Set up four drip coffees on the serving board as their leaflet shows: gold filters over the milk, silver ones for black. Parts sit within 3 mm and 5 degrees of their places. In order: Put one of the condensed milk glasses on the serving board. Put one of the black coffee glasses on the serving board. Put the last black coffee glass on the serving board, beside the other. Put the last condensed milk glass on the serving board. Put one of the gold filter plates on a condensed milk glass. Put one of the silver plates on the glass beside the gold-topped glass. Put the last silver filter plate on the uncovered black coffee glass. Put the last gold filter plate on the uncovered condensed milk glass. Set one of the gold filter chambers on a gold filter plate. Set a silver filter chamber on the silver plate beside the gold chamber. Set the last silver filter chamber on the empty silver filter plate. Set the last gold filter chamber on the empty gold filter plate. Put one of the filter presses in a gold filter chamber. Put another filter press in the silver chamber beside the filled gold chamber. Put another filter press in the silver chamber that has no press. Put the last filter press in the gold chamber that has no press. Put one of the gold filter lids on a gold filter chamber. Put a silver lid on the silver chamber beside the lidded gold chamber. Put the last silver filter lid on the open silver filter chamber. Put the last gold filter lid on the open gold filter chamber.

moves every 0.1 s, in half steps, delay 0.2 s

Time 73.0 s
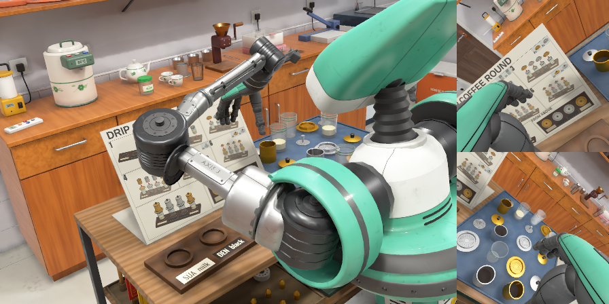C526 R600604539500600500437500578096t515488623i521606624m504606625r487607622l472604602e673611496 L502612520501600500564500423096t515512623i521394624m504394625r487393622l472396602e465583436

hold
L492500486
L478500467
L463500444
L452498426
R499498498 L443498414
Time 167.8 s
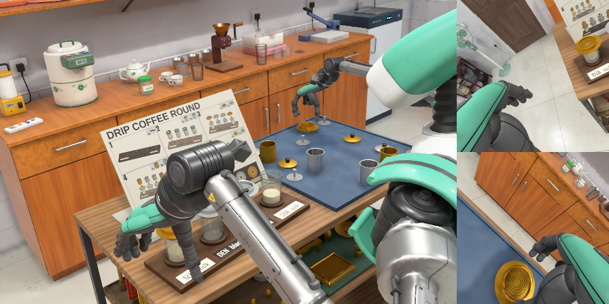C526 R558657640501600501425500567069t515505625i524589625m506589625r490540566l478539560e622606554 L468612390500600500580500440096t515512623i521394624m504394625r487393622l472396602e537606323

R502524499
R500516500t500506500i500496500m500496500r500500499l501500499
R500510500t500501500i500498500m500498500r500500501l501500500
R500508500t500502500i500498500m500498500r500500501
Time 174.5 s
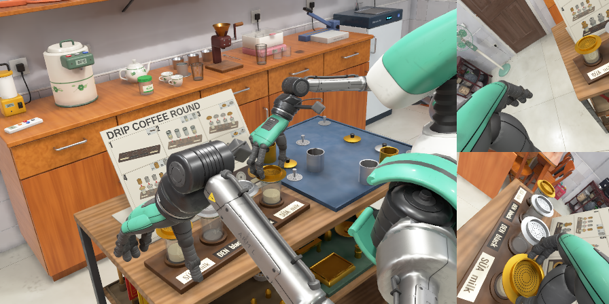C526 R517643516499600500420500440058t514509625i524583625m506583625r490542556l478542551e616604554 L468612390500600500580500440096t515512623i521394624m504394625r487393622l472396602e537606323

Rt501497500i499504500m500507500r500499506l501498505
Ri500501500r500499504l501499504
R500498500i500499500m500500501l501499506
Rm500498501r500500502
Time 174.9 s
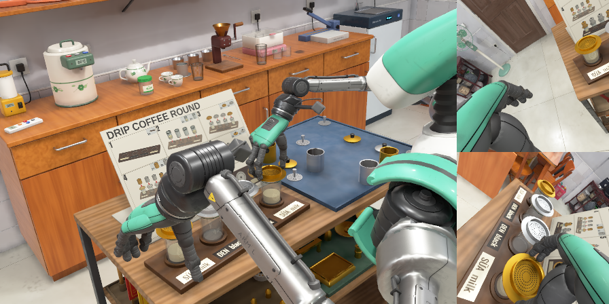C526 R517643516500600500420500440071t514504625i524590625m506590625r490540559l478540553e616604554 L468612390500600500580500440096t515512623i521394624m504394625r487393622l472396602e537606323

Rr500500502l500499503
Rt500501500r500500502
Rr500500502l500500501
R500496500r500500502
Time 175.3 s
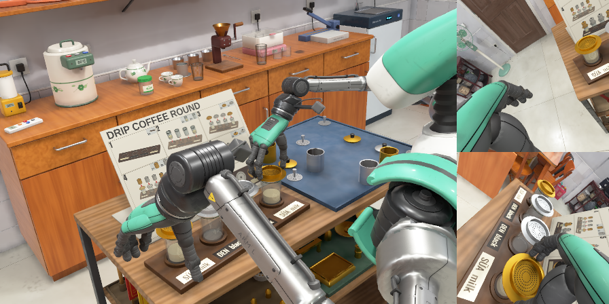C526 R517643516500600500420500440071t515504625i524589625m506590626r490540563l478539559e616604554 L468612390500600500580500440096t515512623i521394624m504394625r487393622l472396602e537606323

R505478503r500500502
R513460511500502500500
R536460531500506500500
R557474555500508500500t500501500i500498500m500498500e568488506
R571488569500512500500t500502500m500498499
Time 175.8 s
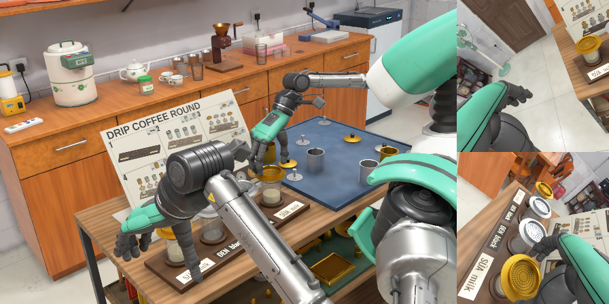C526 R518639517500600500420500441070t515505625i524589625m506590626r490540566l478539560e617603554 L468612390500600500580500440096t515512623i521394624m504394625r487393622l472396602e537606323

R574494579500516500500t500510500i500495500m500495499r500500498l501500498
R562498588499518498500t500500499i500499500m500499500r500500501l501500500
R546500597499518498500i500501500r500500501
R521500604499518498500t500496500l500500501
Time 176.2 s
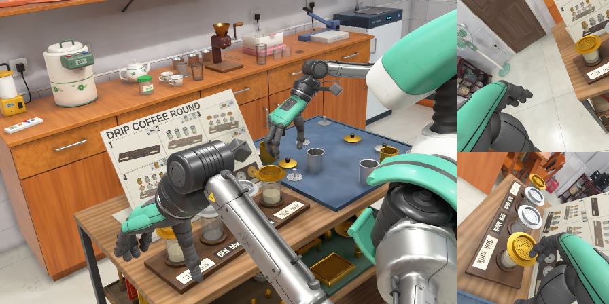C526 R531635531499600500415499448064t515508625i524587625m506587625r490540565l479539559e633602554 L468612390500600500580500440096t515512623i521394624m504394625r487393622l472396602e536607323

R497502607502520499500
R475500605502520499500e470494504
R458500601502520499500e450492506
R446500594502518499500e433494506
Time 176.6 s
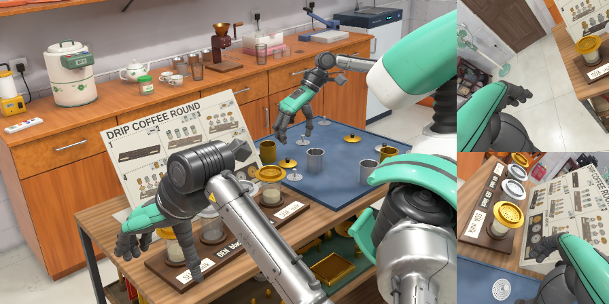C526 R537635552499600500408500460066t515506624i524587625m506587626r490540566l479539560e639603553 L468611390500600500580500440096t515512623i521394624m504394625r487393622l472396602e536607323

R439508588502516499500e424498505
R439520579502516499500e425502500
R448532567502514501500
R466542543502508501500
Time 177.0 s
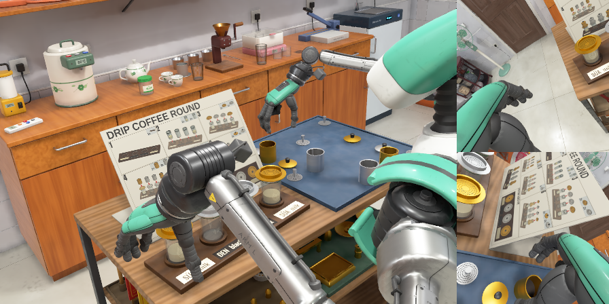C526 R527636572500600500404500472066t515506625i524587625m506587626r490540566l479539560e627602554 L468612390500600500580500440096t515512623i521394624m504394625r487393622l472396602e536607323

R483544521502506501500
R491530507
hold
hold
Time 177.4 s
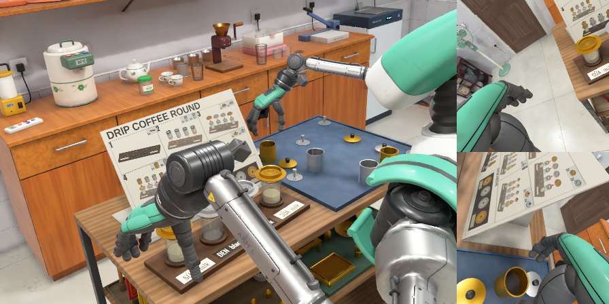C526 R519644582500600500402500479066t515506625i524587625m506587626r490540566l479539560e617604554 L468612390500600500580500440096t515512623i521394624m504394625r487393622l472396602e536607323

R500498500
R500502500
R502514499
R501528498
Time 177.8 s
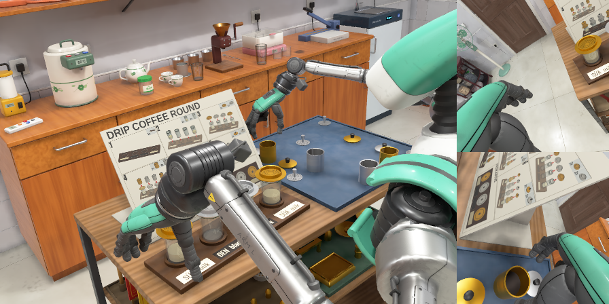C526 R519645583500600501402500480066t515506625i524587625m506587626r490540566l479539560e617605554 L468612390500600500580500440096t515512623i521394624m504394625r487393622l472396602e536607323

R502538499
R500538500t500502500i500498500m500497500
R500536500i500499500m500499500
R500528500t500507500i500497500m500497499r500500498l500500499
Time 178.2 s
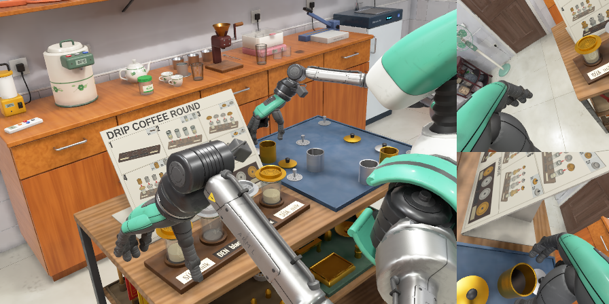C526 R519652582500600501402500480066t515506625i524587625m506587626r490540566l479539560e618607554 L468612390500600500580500440096t515512623i521394624m504394625r487393622l472396602e536607323

R502522499t500503500i500497500m500498500r500501500l501500500
R500514500t500504500i500497500m500497500r500500499l500500499
Rt500499500i500499500m500499500r500500501l500500501
hold
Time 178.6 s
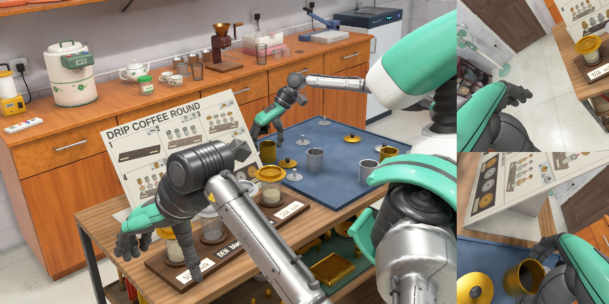C526 R519657583500600501402500480058t515511625i524584625m506584625r490540566l479539559e618609554 L468612390500600500580500440096t515512623i521394624m504394625r487393622l472396602e536607323

Rt500502500i500497500m500497500
Rt500504500i500495500m500495500
Rt500504500i500495500
Rt500504500i500495500m500495500
Rt500499500i500495500m500495500
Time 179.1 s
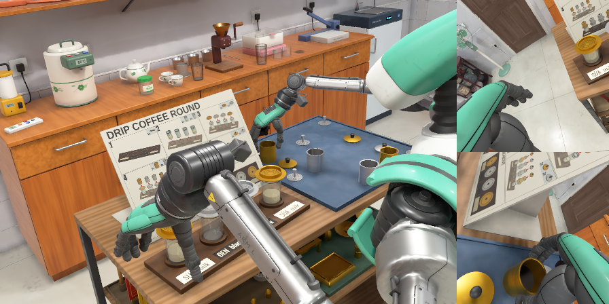C526 R519658583500600501402500480052t515513625i524581625m506580625r490540566l479539560e618610554 L468612390500600500580500440096t515512623i521394624m504394625r487393622l472396602e536607323

Rt500502500i500499500m500499500
Rt500509499i500498499m500498499r500500498l500500498
Rt501516498i500496499m500497499r500500497
Ri499494499m500494498r500500497l501500497
Rt501515497i499491499m500492498r500500497
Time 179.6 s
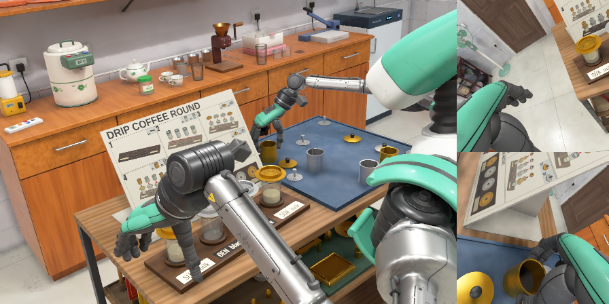C526 R519658583500600501402500480048t515514625i524577625m506577625r490540566l479539560e618610554 L468612390500600500580500440096t515512623i521394624m504394625r487393622l472396602e536607323

Rt501515498r500500497l501501497
Rr500500497
Rr500500497l500500498
R500494500i499492499r500500497l500500498
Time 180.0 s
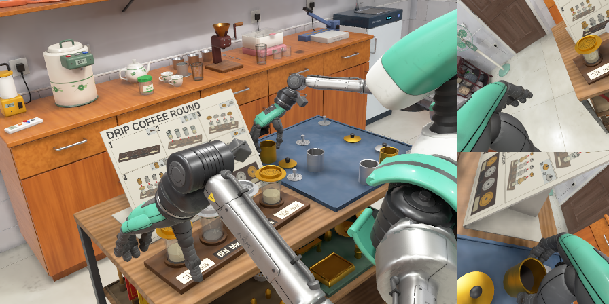C526 R519658583500600501402500480046t515516624i524577625m506577625r490540561l479540555e618610554 L468612390500600500580500440096t515512623i521394624m504394625r487393622l472396602e536607323

R500472500
R501446498r500501498l500501498e501472502
R505418495500498500500
R509402489
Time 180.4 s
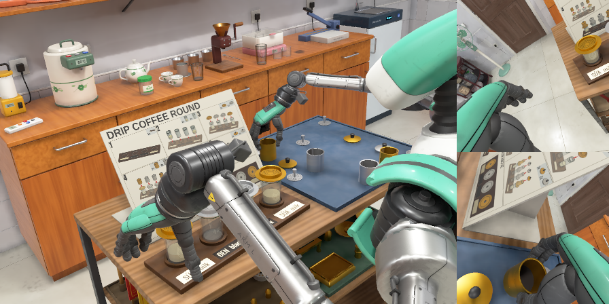C526 R519654583500600501402500480046t515516624i524577625m506577625r490540558l479540553e618609554 L468612390500600500580500440096t515512623i521394624m504394625r487393622l472396602e536607323

R517396479500498500500r499501499l500501499
R525400464500498500500
R543420444
R554446425498496501500r500502499
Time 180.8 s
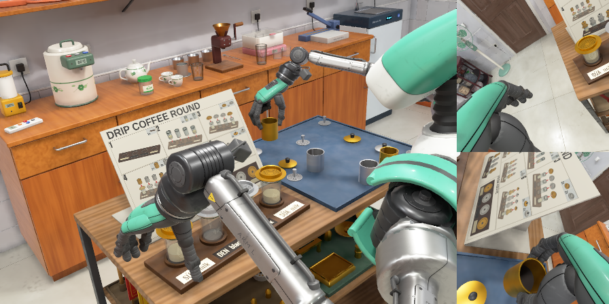C526 R521634579500600501402500479046t515516624i524577625m506577625r490541557l478541552e620602554 L468612390500600500580500440096t515512623i521394624m504394625r487393622l472396602e536607323

R553474408e568492498
R542492397498496499500e561496495
R519500389499496498500e534496497
R495504387498494499500e508500500
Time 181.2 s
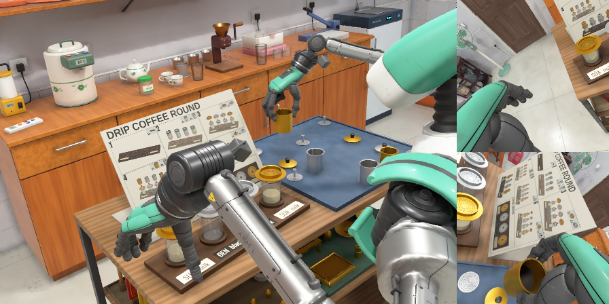C526 R531624563499600501403499477046t515516624i524577625m506577625r490543556l478542551e632599554 L468611390500600500580500440096t515512623i521394624m504394625r487393622l472396602e537606323

R472498387e480492502
R461502391498496499500
R450500396500496500500
R443500400500494500500
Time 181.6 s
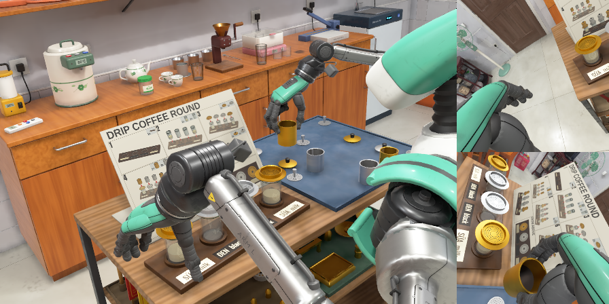C526 R529625540500600501404500474046t515516624i524577625m506577625r490543556l478542551e635598554 L468612390500600500580500440096t515512623i521394624m504394625r487393622l472396602e536607323

R436498404e420486496
R430498407498496501500e414482489
R428498412499496502500e410482482
R426500413501496502500e406486475
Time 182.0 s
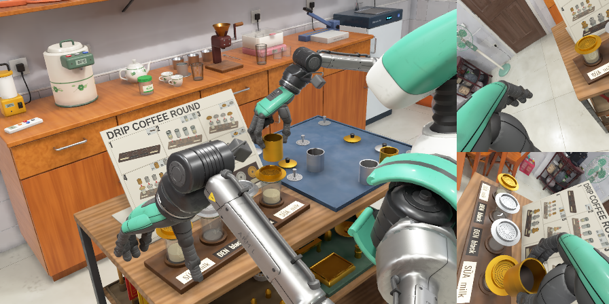C526 R517625519500600501404501471046t515516624i524577625m506577625r490543556l478542551e620596554 L468612390500600500580500440096t515512623i521394624m504394625r487393622l472396602e536607323

R422500416501496502500e403488467
R418498417501496502500e406490460
R417498419501496502500e407488451
R418500421e411488444
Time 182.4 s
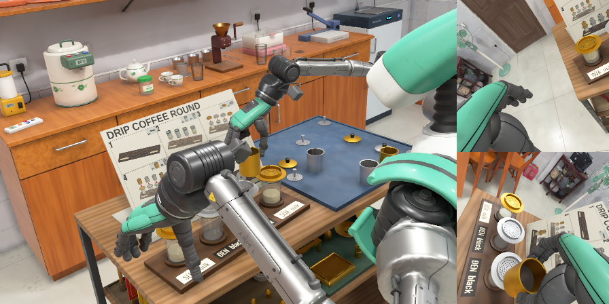C526 R501625501500600501405500468046t515516624i524577625m506577625r490543556l478542551e600593549 L468612390500600500580500440096t515512623i521394624m504394625r487393622l472396602e537606323

R418500423501496502500e413488435
R418498421
R416498422499498502500
R416500424499498502500
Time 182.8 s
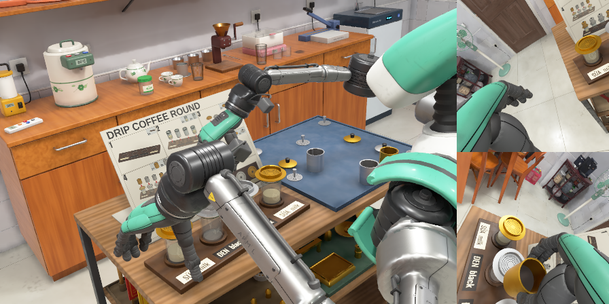C526 R484625484500600501406501465046t515516624i524577625m506577625r490543556l478542551e581590537 L468612390500600500580500440096t515512623i521394624m504394625r487393622l472396602e537606323

R422500429
R430500435501498502500
R442500448
R456502462
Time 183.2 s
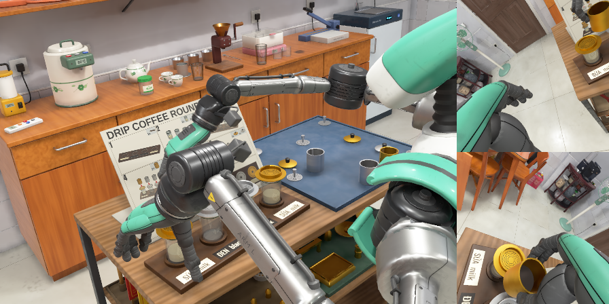C526 R467625468501600500407501464046t515516624i524577625m506577625r490543556l478542551e565590519 L468612390500600500580500440096t515512623i521394624m504394625r487393622l472396602e537606323

R476500482
R491500496
R499498502
hold
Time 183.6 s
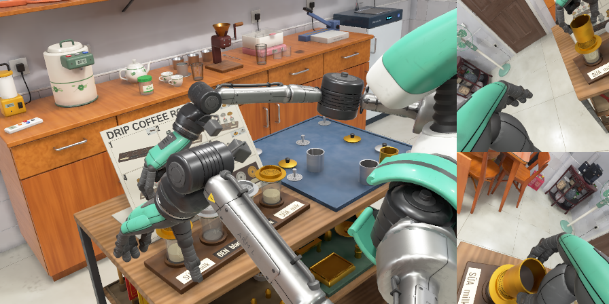C526 R459625461500600501407501463046t515516624i524577625m506577625r490543556l478542551e558591504 L468612390500600500580500440096t515512623i521394624m504394625r487393622l472396602e537606323

R501500502
R501512502e502498506
R502526501
R502530501
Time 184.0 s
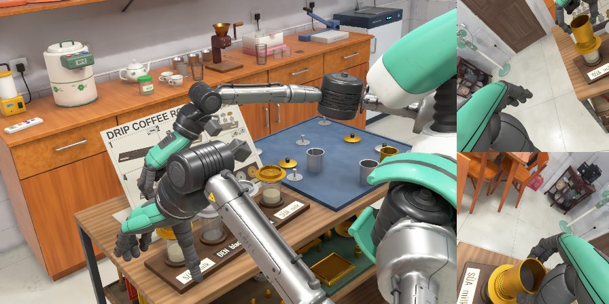C526 R459626461500600501407500463046t515516624i524577625m506577625r490543556l478542551e558591504 L468612390500600500580500440096t515512623i521394624m504394625r487393622l472396602e537606323

R502526501
R502520499500498500500
R500516500
R500512500
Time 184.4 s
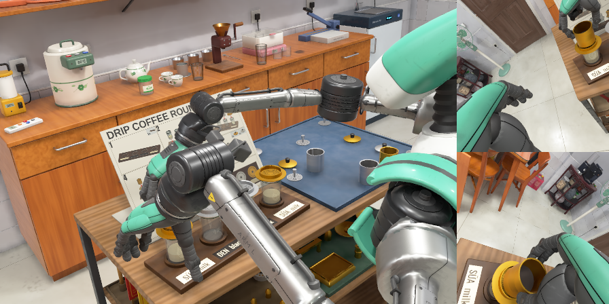C526 R459632461500600501407500463046t515516624i524577625m506577625r490543556l478542551e558593506 L468612390500600500580500440096t515512623i521394624m504394625r487393622l472396602e537606323

R500508500t501511498i499494499m500494499
Rt500504500i500498500m500498500
R501498502t500499500i500501500m500501500
Rt500499500i500502500
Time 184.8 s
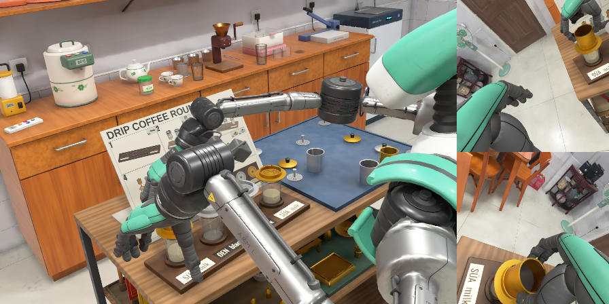C526 R459634461500600501407500463046t515515624i524577625m506577625r490543556l478542551e558595507 L468612390500600500580500440096t515512623i521394624m504394625r487393622l472396602e537606323

Rt500499500i500502500m500502500
Rt500498500i500502500m500503500
Rt500495500i500505500m500506500r500499501l500499501
Rt500494500i500506500m500506500r500499502l500500503
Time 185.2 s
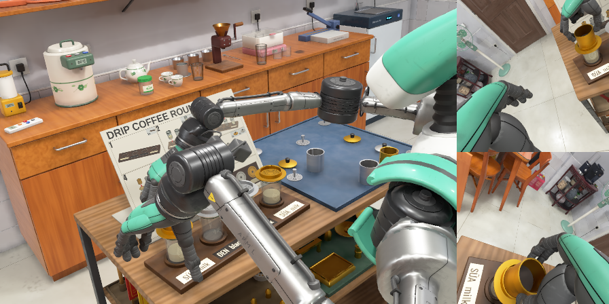C526 R459634461500600501407500463051t515513625i524579625m506579625r490543556l478542551e558595507 L468612390500600500580500440096t515512623i521394624m504394625r487393622l472396602e537606323

Ri500505500r500498506l500499504
Rt500498500m500502500r500499504l501497504
Rr500499506l501498504
Rr500499505l501499504
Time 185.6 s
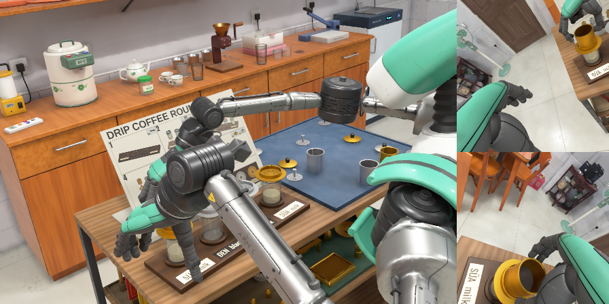C526 R459634461500600501407500463062t515508625i524585625m506585625r490541560l478541555e558595507 L468612390500600500580500440096t515512623i521394624m504394625r487393622l472396602e537606323

Rr500499503
Rr500500502
hold
R500494500
R502472499
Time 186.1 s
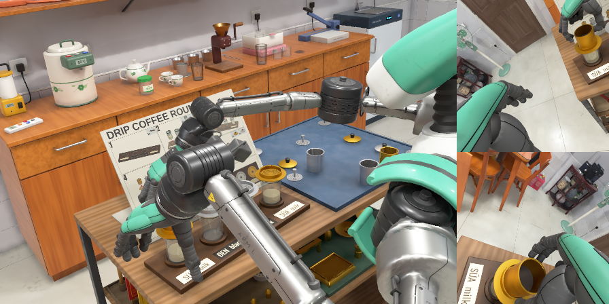C526 R459634461500600501407500463063t515507625i524586625m506586625r490540566l479539559e558595507 L468612390500600500580500440096t515512623i521394624m504394625r487393622l472396602e537606323

R505452505
R527450530
R551462556t500499500i500502500m500502500e538476575
R569474576
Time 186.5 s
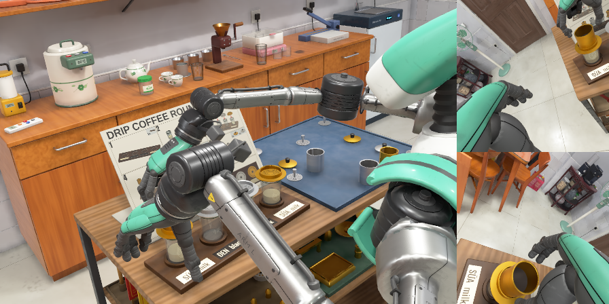C526 R460627462500600501407500462063t515507625i524586625m506586625r490540566l479539559e558592507 L468612390500600500580500440096t515512623i521394624m504394625r487393622l472396602e537606323

R576486585
R578494586
R578498584e573506583
R578500584e579504575
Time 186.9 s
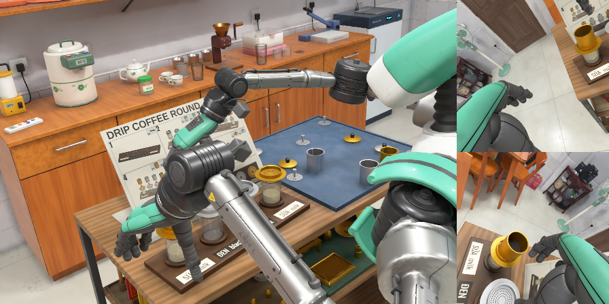C526 R474623478499600501407499463066t515507625i524588625m506587625r490540566l479539559e569589524 L468612390500600500580500440096t515512623i521394624m504394625r487393622l472396602e537606323

R578500586
R578500586
R578502584
R578502584
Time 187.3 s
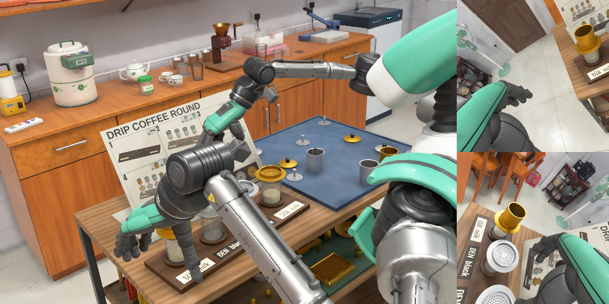C526 R490622496499600501407499463066t515506625i524588625m506587625r490540566l479539559e585591541 L468612390500600500580500440096t515512623i521394624m504394625r487393622l472396602e537606323

R578502584e592510539
R578500586499500498500
R578500586
R580502584
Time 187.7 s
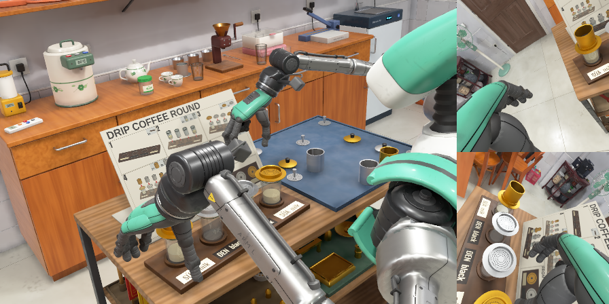C526 R506622513498600501407499463066t515506625i524588625m506587625r490540566l479539559e603594550 L468612390500600500580500440096t515512623i521394624m504394625r487393622l472396602e537606323

R578500584
R578502584e585510505
R578500584e581506500
R580500584e574508496
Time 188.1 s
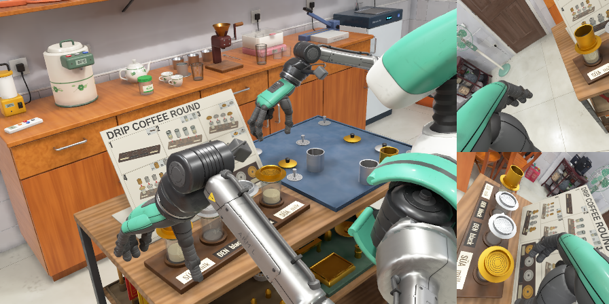C526 R522622531498600501407499463066t515506625i524588625m506587625r490540566l479539559e622598554 L468612390500600500580500440096t515512623i521394624m504394625r487393622l472396602e537606323

R580500584e573510492
R580500584e568508489
R577504580e563504487
R567530568
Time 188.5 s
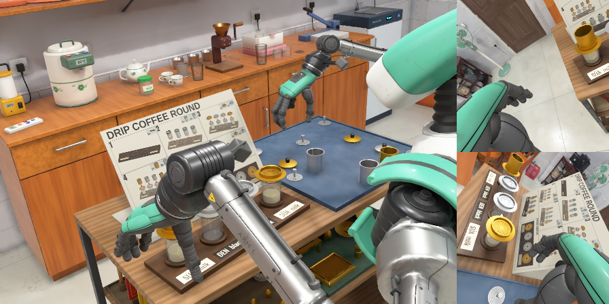C526 R539622548499600500407499463066t515506625i524588625m506587625r490540566l479539559e639600553 L468612390500600500580500440096t515512623i521394624m504394625r487393622l472396602e537606323

R555556555
R537580535
R520584519
R508576506
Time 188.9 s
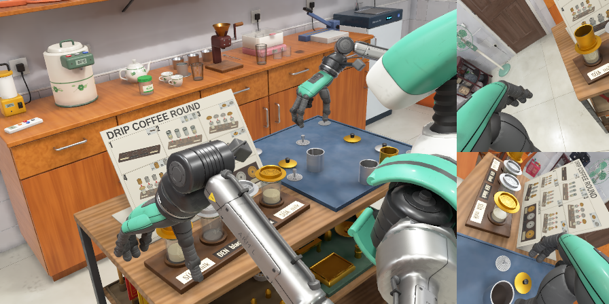C526 R552630562499600500407499463066t515506625i524588625m506587625r490540566l479539559e651601550 L468612390500600500580500440096t515512623i521394624m504394625r487393622l472396602e536607323

R502556501
R500532500
hold
hold
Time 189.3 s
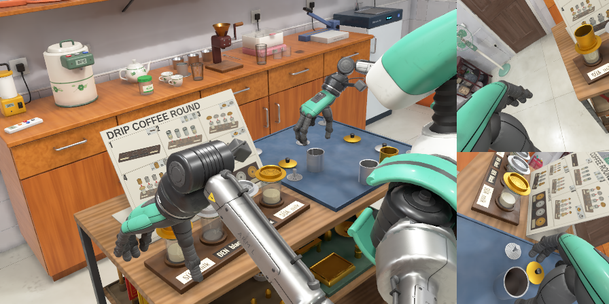C526 R554645563499600500407499463066t515506625i524588625m506587625r490540566l479539559e655604549 L468612390500600500580500440096t515512623i521394624m504394625r487393622l472396602e536607323

hold
R500514500
R500530500
R502540499
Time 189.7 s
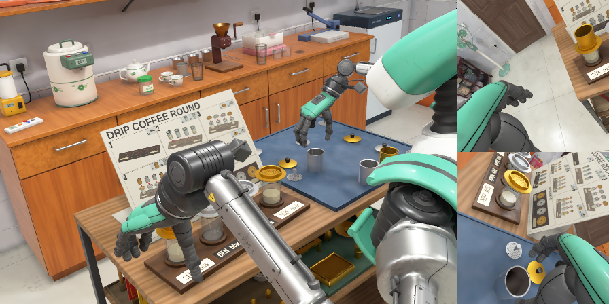C526 R554645563499600500407499463066t515506625i524588625m506587625r490540566l479539559e655604549 L468612390500600500580500440096t515512623i521394624m504394625r487393622l472396602e536607323

R500538500t500502500i500497500m500497500
R500536500i500498500m500499500
R500530500t500507500i499496500m500497500r500500498l500500499
R502522499t500499500i500499500m501500500r499500500l500500501
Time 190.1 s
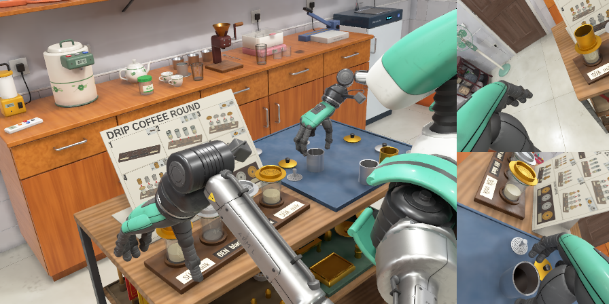C526 R554653563499600500407499463064t515507625i524586625m506586625r490540566l479539559e655605548 L468612390500600500580500440096t515512623i521394624m504394625r487393622l472396602e536607323

R500512500t500505500i500496500m500496500r500500499l500501500
R500506500t500499500i500499500m500499500r500500501l500500501
Rm500499500
Rt500499500
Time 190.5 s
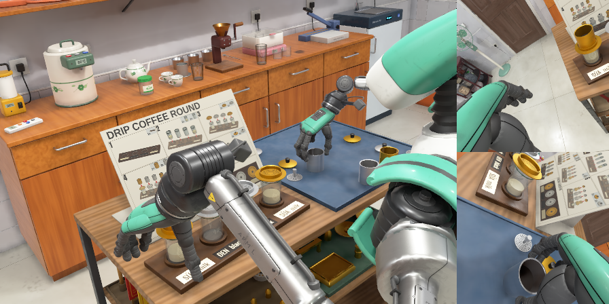C526 R554657563499600500407499463057t515511625i524583625m506583625r490540565l478539559e655606548 L468612390500600500580500440096t515512623i521394624m504394625r487393622l472396602e536607323

Rt500502500i500497500m500497500
Rt500504500i500495500m500495500
Rt500504500i500495500m500495500
Rt500504500i500495500m500495500
Rt500504500i500495500m500495500
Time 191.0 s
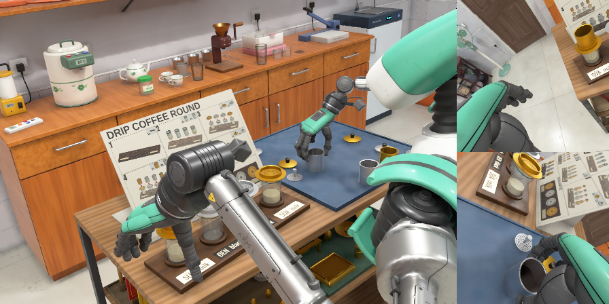C526 R554658563499600500407499463052t515513625i524579625m506580625r490540566l478539560e655606548 L468612390500600500580500440096t515512623i521394624m504394625r487393622l472396602e536607323

Rt500501500i500499500m500499500
Rt500507499i500498499m500498499r500500499l501500499
Rt501513498i499496499m500496498r500500497l501500497
Rt501515498i499494499m500494498
Rr500500497l501500497
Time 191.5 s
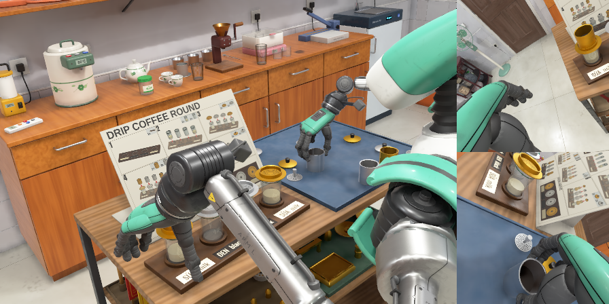C526 R554658563499600500407499463048t515514624i524577625m506577625r490540565l479539559e655606548 L468612390500600500580500440096t515512623i521394624m504394625r487393622l472396602e536607323

Rt501514498i500492499m500492499r500500497l501501497
hold
Rr500500497l500500498
R500494500l500500498
